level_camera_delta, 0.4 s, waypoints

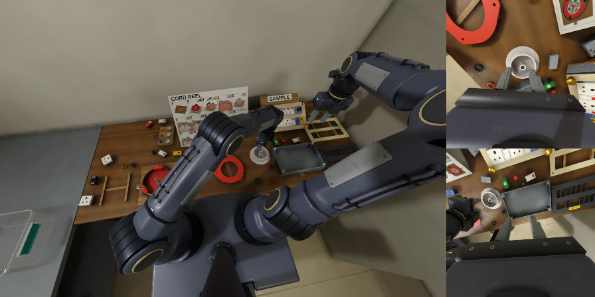R 387 473 410, 0 100 -1, 100 0 0, 40. L 191 668 405, 0 100 0, 37 0 93, 38. Base. Camera 1587, 0 87 50, 100 0 0

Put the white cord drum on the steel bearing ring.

R508498502500501500500 L525540501500498499500
